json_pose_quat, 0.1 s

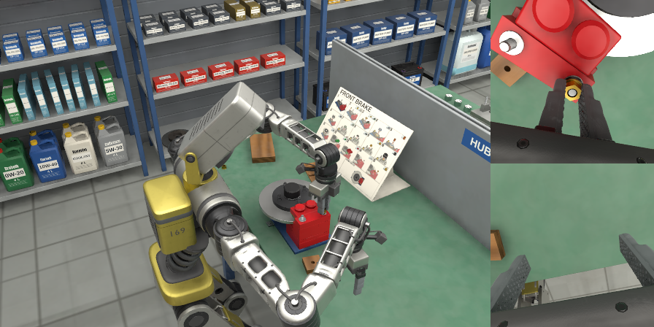R 329 -362 132, 0 0 -100, -1 -100 0, 100. L 409 -100 147, 0 0 -100, 91 42 0, 16. Base. Camera -223 -1075 1149, 29 76 -58, 92 -39 -5
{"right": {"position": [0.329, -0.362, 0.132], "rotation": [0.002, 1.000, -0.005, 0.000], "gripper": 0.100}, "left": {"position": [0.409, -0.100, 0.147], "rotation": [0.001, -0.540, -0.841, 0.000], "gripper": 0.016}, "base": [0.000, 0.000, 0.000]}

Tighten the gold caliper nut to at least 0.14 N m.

{"left": {"position": [0.410, -0.099, 0.147], "rotation": [0.001, -0.735, -0.678, -0.001], "gripper": 0.000}}
